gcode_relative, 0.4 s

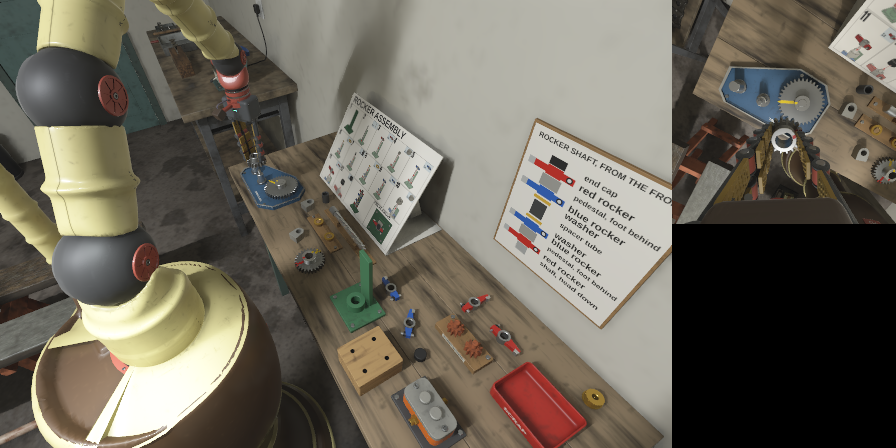R 495 375 166, -1 -1 -100, 27 -96 0, 34. Base. Camera 59 -480 750, 46 54 -70, 71 -70 -7

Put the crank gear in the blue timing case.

G91 G1 X31.6 Y80.1 Z-21.7 A0.0 B0.0 C-28.3 S22.4
